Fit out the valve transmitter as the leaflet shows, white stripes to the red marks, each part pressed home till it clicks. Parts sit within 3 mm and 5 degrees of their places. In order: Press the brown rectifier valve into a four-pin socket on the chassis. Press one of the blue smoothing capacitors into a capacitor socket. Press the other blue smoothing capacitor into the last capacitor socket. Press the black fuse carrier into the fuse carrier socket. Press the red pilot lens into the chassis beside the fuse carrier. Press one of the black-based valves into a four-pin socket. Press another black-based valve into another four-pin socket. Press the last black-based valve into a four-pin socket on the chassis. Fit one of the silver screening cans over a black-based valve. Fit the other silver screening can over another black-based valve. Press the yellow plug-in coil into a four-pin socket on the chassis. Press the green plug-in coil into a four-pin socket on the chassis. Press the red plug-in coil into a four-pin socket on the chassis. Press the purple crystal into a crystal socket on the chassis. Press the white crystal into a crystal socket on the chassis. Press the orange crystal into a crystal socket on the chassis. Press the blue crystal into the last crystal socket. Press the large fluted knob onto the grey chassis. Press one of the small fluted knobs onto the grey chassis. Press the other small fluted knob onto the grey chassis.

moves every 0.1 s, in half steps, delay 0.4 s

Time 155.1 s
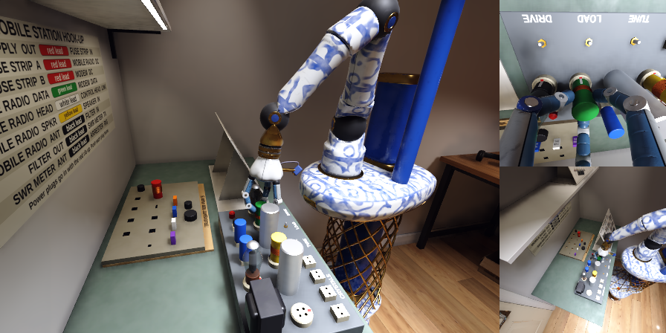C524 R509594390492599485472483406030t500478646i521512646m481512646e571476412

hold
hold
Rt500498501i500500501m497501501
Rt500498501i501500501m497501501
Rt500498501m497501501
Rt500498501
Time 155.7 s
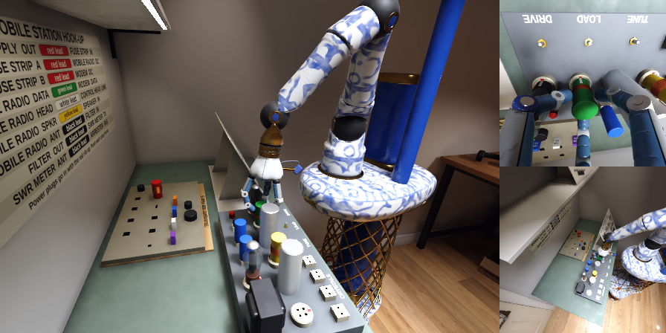C524 R509594390491598485472483406039t500473646i524514646m477514646e571475413

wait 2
R500478500t500499500i501501501m498501500
R498452498t500499500
R494430499e530480532
R484422500500504500500e524482531
R453438506500510500500e500498504
R417464516502516500500e470518466
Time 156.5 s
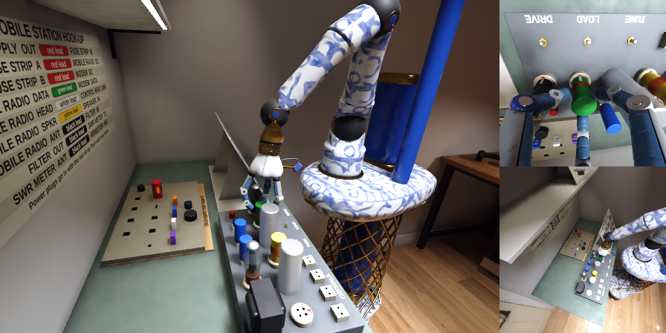C524 R509589390491598485472483406044t500470647i526515647m474515646e573474416

R397492520502518500500e446534445
R395510522502520500500
R398520530502520500500
R399522536502520502500
R402522545502520502500
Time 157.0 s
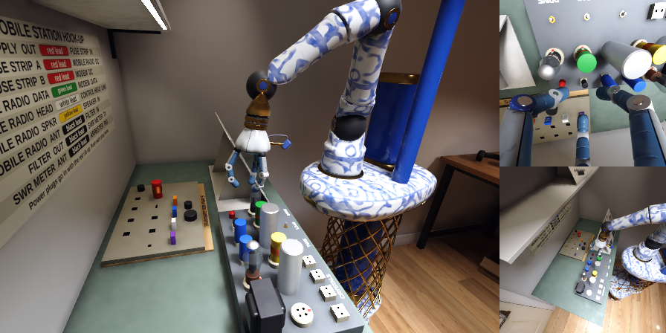C524 R496576393490599487464484408045t500470647i526515647m473516646e573473416

R406522549502520502500e423550483
R409522554502520502500e425552489
R411520558502520502500
R410520562502520502500
R412518564502520502500
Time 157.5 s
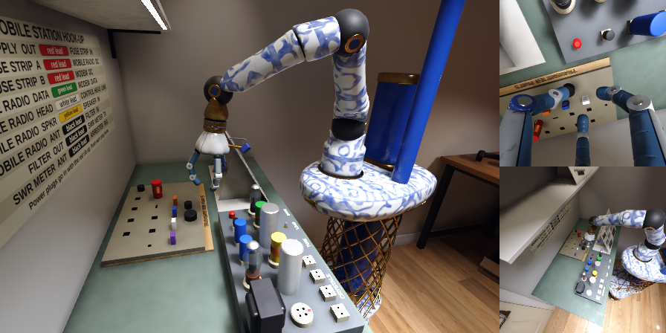C524 R469581402489599491447486416045t500470647i526515647m473516646e553485405

R414518564502520502500
R414518564502520502500e428560530
R416518566502520504500e429564536
R418520567502520504500
R424520563502520502500
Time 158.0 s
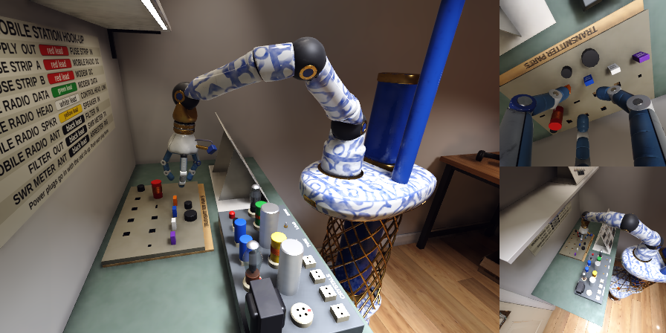C524 R443587420488599496431489428045t500470647i526515647m473516646e527502409

R431522556502516502500
R449524540500512504500
R469526524500508504500
R485516510
hold
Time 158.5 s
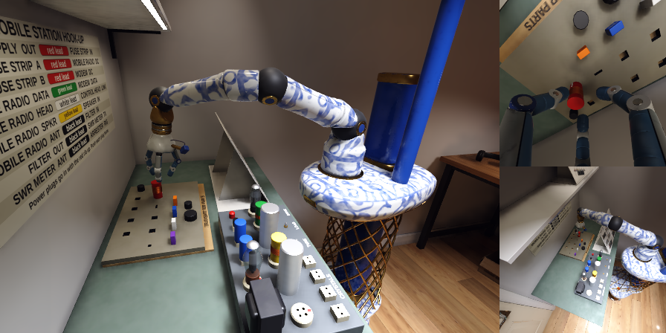C524 R424592436488599501420491440045t500470647i526515647m473516646e512517419

hold
hold
R500516502500504500500
R502532504500506500500
R502536504
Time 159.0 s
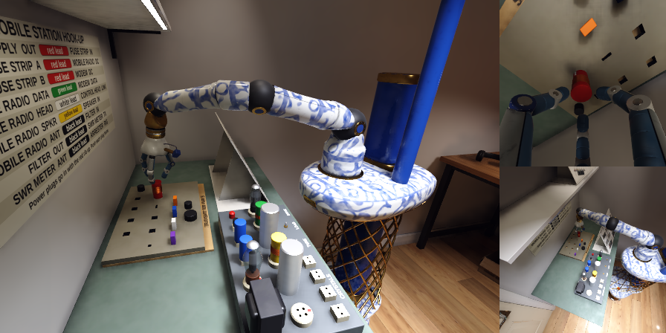C524 R418596440486599501418490444045t500470647i526515647m473516646e506525427

R500532500
R500524500
R500514500
hold
hold
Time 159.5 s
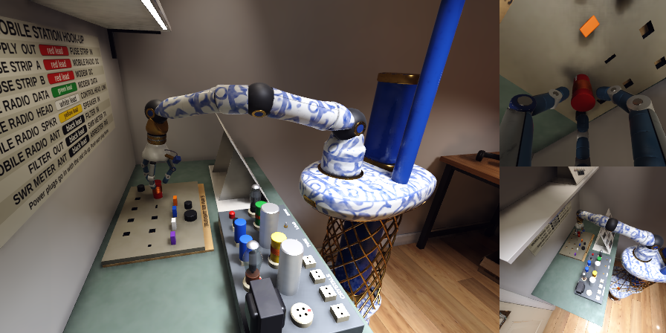C524 R418602441486599502416489446045t500470647i526515647m473516646e505527426

hold
Rt500505500i495497500m504498500
hold
Rt500505500i495497500m504498500
Rt500505500i495497500m504497500
Rt500505500i495497500m504497500
Rt500501500i499499499
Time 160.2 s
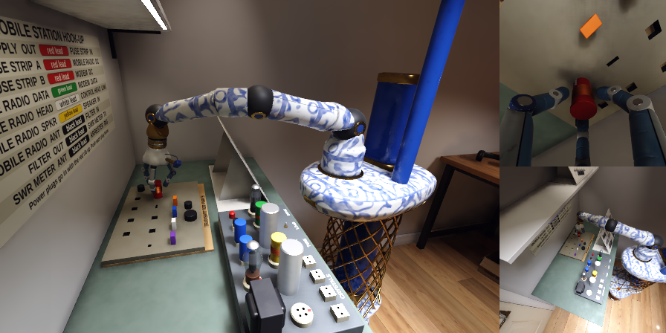C524 R418605441486599502416489446041t500472647i524514647m475515646e505529426

Rt500502499i498498499m501500500
Rt500509496i488492494m510494495
Rt500518492i478487488m519489489
Rt500523489i471483482m526485484
R500488500t500517493i479487489m518490491
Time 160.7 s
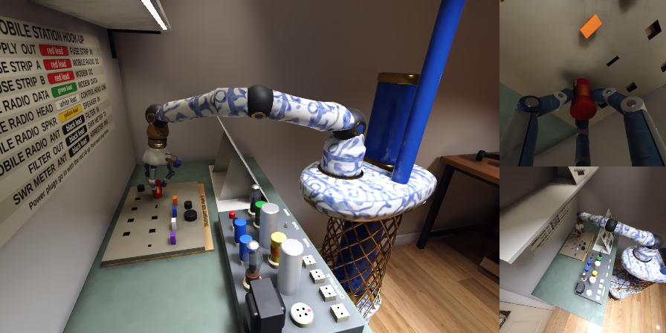C524 R418604441486599502416489446032t500476647i520512647m479512647e505528426

R500466500t500515493i480488489
R509444491
R523430475e526456469
R539430456t500516492i479486488m519490490
R556438438t500516493
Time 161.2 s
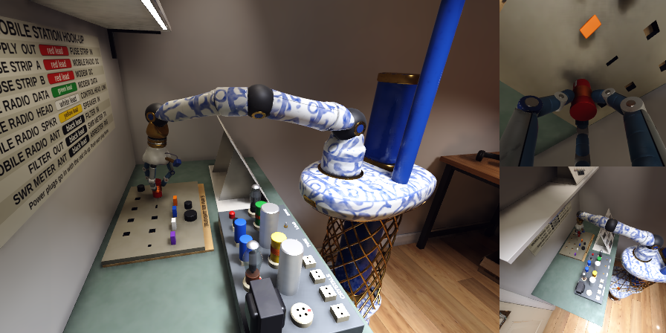C524 R418603441486599502416489446028t500478646i519512647m480511646e505528426

R567450427t500518492i477485486m521489489
R570460422t500520490i474484483m524487486
R572468418t500521490i473483483m525486486e570456440
R574472418e571464444
R574476418m525487486e572466452
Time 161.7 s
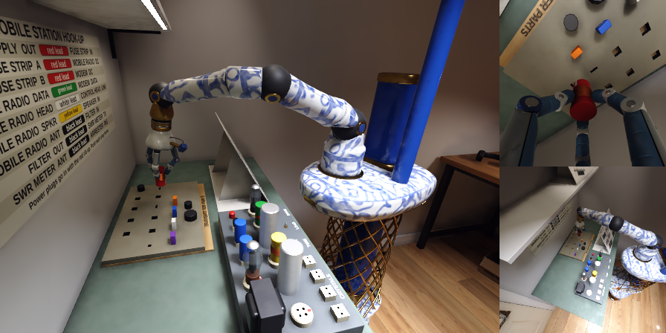C524 R427586430486599501417489446028t500478646i519512647m480511646e514515417

R574476418500500496500e571470460
R574476416e571472464
R574476416500498498500e572476468
R574476416e572478472
R574476418e567482476
